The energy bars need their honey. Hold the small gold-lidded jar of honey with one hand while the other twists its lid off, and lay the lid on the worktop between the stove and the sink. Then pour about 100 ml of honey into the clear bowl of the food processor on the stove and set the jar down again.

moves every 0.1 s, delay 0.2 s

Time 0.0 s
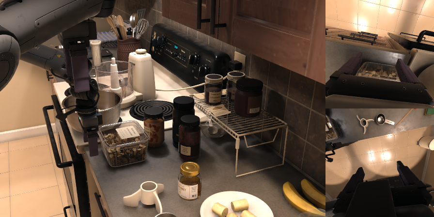C524 R458565430500600500538500407094e444529357 L439659523500600500462500593094e370560522

hold
R500498500 L500498500
R500492500e500493500 L500492500e500493500
R500485500e500484500 L500485500e500485500
R500479500e500479500 L501479500e500479500
R500475500e500479499 L500475500e499477499
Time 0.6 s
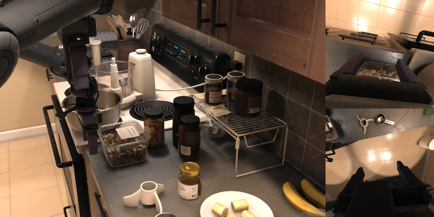C524 R458563429500600500538500407094e444528357 L438656523500600500462500593094e369559522

R500475500e500480499 L500475500e499478499
R500478500e500480500 L500479500e500480500
R500481500e500480500 L500481500e500480500
R500481500e500480500 L500481500e500480500
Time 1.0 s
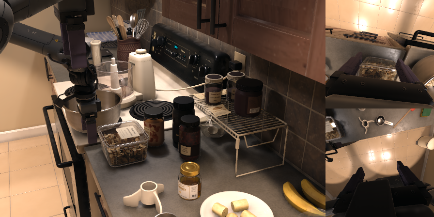C524 R458552430500600500538500407094e444519356 L439646523500600500462500593094e369550521

R500481500e500480501 L500481500e500480500
R500481500e500480500 L500480500e500480500
R500481500e500480500 L500481500e500481500
R500480500e500480500 L500481500e500481500
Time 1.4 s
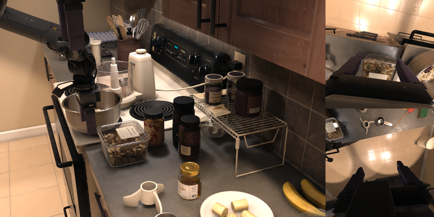C524 R458544430500600500538500407094e444510356 L439637523500600500462500593094e369541521

R500481500e500480501 L500482500e501481500
R500486500e500480502 L500486500e502482501
R500494500e500488502 L500493500
hold
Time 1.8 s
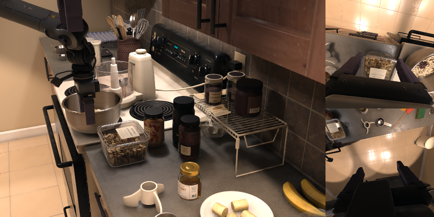C524 R458535430500600500538500407094e444501356 L439629523500600500462500593094e369532521

R500500500
hold
hold
hold
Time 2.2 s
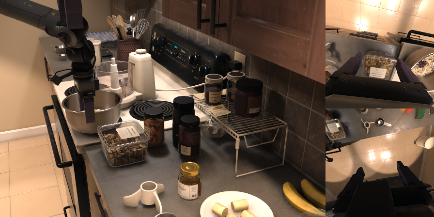C524 R458535430500600500538500407094e444499357 L439628523500600500462500593094e370530522

B501505500
B502515500
B504529500
B506542500
